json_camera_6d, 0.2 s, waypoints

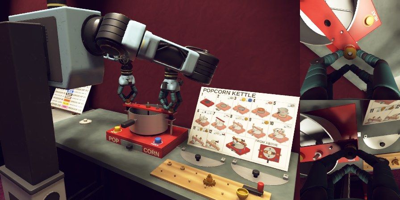R 88 35 1015, -5 98 19, 73 16 -66, 24, tips 18 -19 131, 19 21 131, -19 7 127, -19 -5 126. L -124 -8 1196, -2 95 33, -96 8 -28, 25, tips 20 20 131, 19 -21 131, -19 -7 126, -19 7 126. Base. Camera 1301, -1 -97 -25
{"right": {"position": [0.088, 0.035, 1.015], "rotation": [0.677, -0.103, 0.729, 0.734, 0.164, -0.659], "gripper": 0.024, "thumb": [0.018, -0.019, 0.131], "index": [0.019, 0.021, 0.131], "middle": [-0.019, 0.007, 0.127], "ring": [-0.019, -0.005, 0.126]}, "left": {"position": [-0.124, -0.008, 1.196], "rotation": [0.287, 0.317, -0.904, -0.958, 0.079, -0.276], "gripper": 0.025, "thumb": [0.020, 0.020, 0.131], "index": [0.019, -0.021, 0.131], "middle": [-0.019, -0.007, 0.126], "ring": [-0.019, 0.007, 0.126]}, "base": [0.000, 0.000, 0.000]}

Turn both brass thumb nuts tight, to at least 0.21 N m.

{"right": {"position": [0.086, 0.035, 1.016], "rotation": [0.792, -0.079, 0.606, 0.608, 0.189, -0.771], "gripper": 0.009, "thumb": [0.019, -0.007, 0.127], "index": [0.019, 0.001, 0.124], "middle": [-0.019, 0.003, 0.125], "ring": [-0.019, -0.002, 0.125]}, "left": {"position": [-0.121, -0.008, 1.197], "rotation": [0.121, 0.328, -0.937, -0.993, 0.037, -0.115], "gripper": 0.009, "thumb": [0.019, 0.006, 0.126], "index": [0.019, -0.001, 0.123], "middle": [-0.019, -0.002, 0.124], "ring": [-0.019, 0.002, 0.125]}, "base": [0.000, 0.000, 0.000]}
